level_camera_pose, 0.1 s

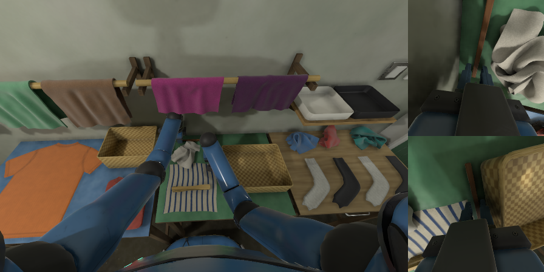R 69 759 410, 23 97 3, 97 -23 0, 21. L -145 762 578, -1 99 15, 4 15 -99, 24. Base. Head -3 52. Camera 1565, 0 78 62, 100 0 0
R517690353523597503597477500021 L464690395499599515504515401024 B500500500 E500500

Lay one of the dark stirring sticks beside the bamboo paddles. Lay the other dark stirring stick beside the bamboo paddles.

R518691352522597503597478500021 L464692395499599515504515401024
